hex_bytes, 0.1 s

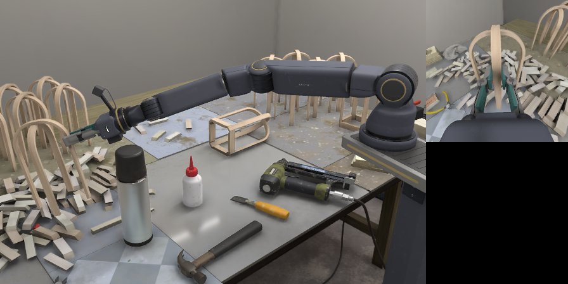R -379 488 1040, -95 32 -8, -6 9 99, 16. Camera 736, -1 44 90, 100 1 0

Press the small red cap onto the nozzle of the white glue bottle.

7D87A8829824800808FFF
